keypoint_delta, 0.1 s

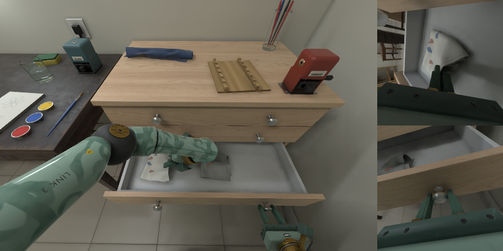R 287 594 94, 1 53 85, 100 -1 -1, 34. L -92 575 255, -72 69 2, 69 72 1, 4. Base. Head 0 50. Camera 1108, 0 77 64, 100 0 0

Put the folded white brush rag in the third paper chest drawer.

R500500500510499499490499499 L501503498503503500497497500
